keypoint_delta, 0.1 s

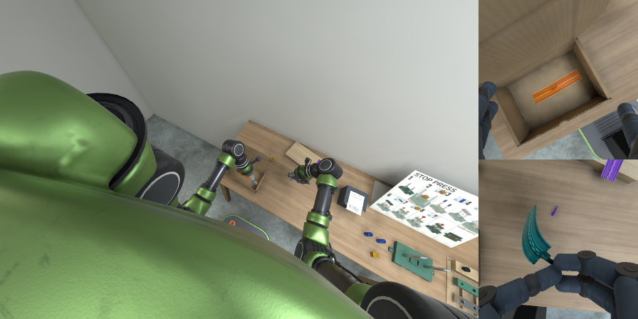R 319 836 282, 6 100 5, 96 -4 -28, 0, tips 0 -5 129, 12 4 131, -12 3 130. L 56 803 324, 23 94 24, 42 13 -90, 126, tips 0 75 145, 12 -74 147, -12 -74 147. Base. Camera 981, 0 90 44, 100 0 0

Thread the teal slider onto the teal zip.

R474510440499501498500500508t500502499i500498498m500499499 L522528466458510480560491504t500500500i500500500m500500500 B500500500
